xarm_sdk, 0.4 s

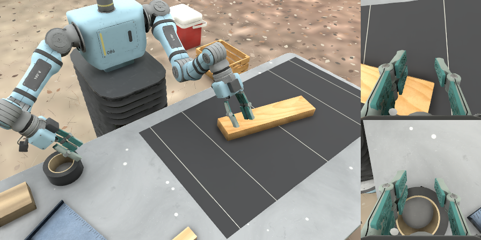R 402 -327 89, 17 51 -85, 97 -23 5, 45. L 621 179 124, 60 9 -80, 1 -99 -10, 45. Camera 1080 -362 772, -61 39 -69, 56 83 -2
right.set_servo_cartesian([401.8, -326.8, 88.7, 176.3, -32.1, 78.4])
right.set_gripper_position(318)
left.set_servo_cartesian([620.5, 178.9, 123.9, -172.9, -36.5, -3.6])
left.set_gripper_position(321)

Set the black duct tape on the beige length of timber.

right.set_servo_cartesian([344.8, -370.9, 92.2, 179.9, -28.2, 80.0])
left.set_servo_cartesian([622.2, 168.8, 126.3, -172.1, -36.6, -9.4])
